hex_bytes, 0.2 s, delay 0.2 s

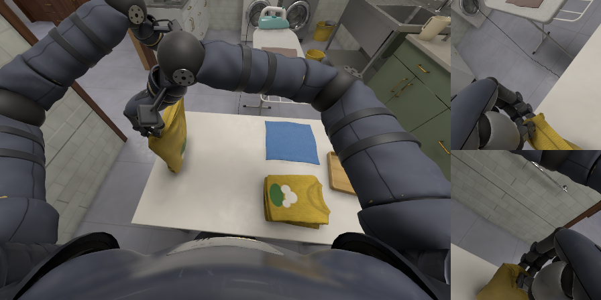R -185 307 247, -7 100 1, -98 -7 18, 0, tips 17 44 122, 21 59 126, 4 57 125, -13 52 122, -28 54 110. L -161 305 489, -8 99 -9, -41 -11 -90, 0, tips 17 -46 121, 23 -58 126, 4 -55 124, -13 -52 122, -28 -54 110. Base. Head 0 57. Camera 630, 0 84 54, 100 0 0

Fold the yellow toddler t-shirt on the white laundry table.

8098DC6FC7D77EE7FDFFF80080080080080080080080080080080080080080080072B85A6FC7D67DE817FFF800800800800800800800800800800800800800800800800800800800800
